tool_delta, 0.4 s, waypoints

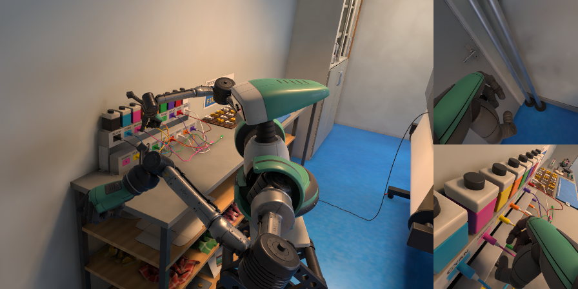R -281 591 1503, -32 94 13, 31 -3 95, 13, tips 17 27 106, 17 66 108, 7 44 73, -10 41 64, -22 40 58. L -248 534 723, -24 96 13, 91 18 37, 13, tips 17 -27 106, 17 -67 108, 6 -43 74, -10 -40 66, -22 -39 60. Base. Camera 756, 4 39 92, 100 -9 0

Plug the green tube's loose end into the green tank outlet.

R475472465513496440501t500500500i500500500m500500500r500499501l501499501 L500500500t499500500i500500500m500500500r500500500l500500500 B500500500
